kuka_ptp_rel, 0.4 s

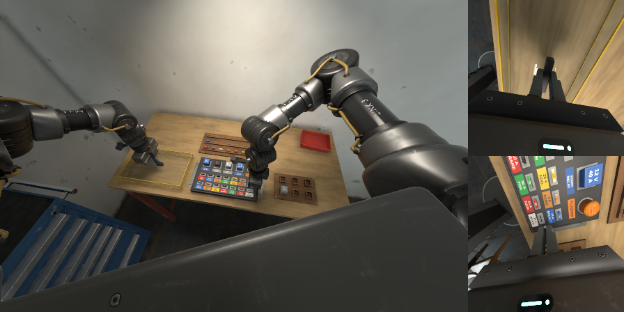R joints 89 19 -119 127 -67 -18 -52, 361 -159 61, 1 0 -100, 92 -40 1, 4. L joints 91 22 -127 78 -55 8 35, 582 250 35, 0 0 -100, 92 -39 0, 13. Torso joints 886. Base. Head -14 56. Camera 118 -15 660, 54 -14 -83, -24 -97 0

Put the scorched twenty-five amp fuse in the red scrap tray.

R: PTP_REL {A1 3.79, A2 12.55, A3 -2.82, A4 -3.67, A5 2.91, A6 2.57, A7 -16.63}
R: GRIP(0.5)
L: PTP_REL {A1 0.68, A2 0.55, A3 0.17, A4 0.96, A5 -0.31, A6 0.00, A7 0.19}
L: GRIP(0.0)
SET_torso({t1 -5.6})
